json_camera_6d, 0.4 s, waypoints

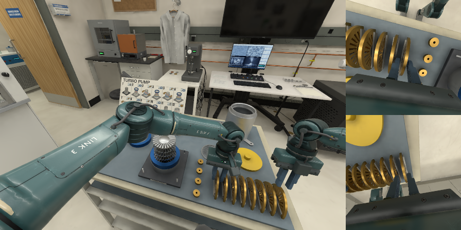R 385 238 456, -9 94 34, 96 17 -22, 21. L 176 243 517, -5 89 46, -96 -16 22, 21. Base. Head 11 34. Camera 547, 0 -82 -57
{"right": {"position": [0.385, 0.238, 0.456], "rotation": [0.260, -0.303, 0.917, 0.962, 0.168, -0.217], "gripper": 0.021}, "left": {"position": [0.176, 0.243, 0.517], "rotation": [-0.273, 0.430, -0.861, -0.961, -0.165, 0.223], "gripper": 0.021}, "base": [0.000, 0.000, 0.000], "head": [0.200, 0.601]}

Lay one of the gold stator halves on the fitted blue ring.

{"right": {"position": [0.384, 0.238, 0.455], "rotation": [0.260, -0.303, 0.917, 0.962, 0.168, -0.217], "gripper": 0.021}, "left": {"position": [0.176, 0.243, 0.516], "rotation": [-0.277, 0.429, -0.860, -0.960, -0.158, 0.230], "gripper": 0.000}, "base": [0.000, 0.000, 0.000], "head": [0.200, 0.601]}
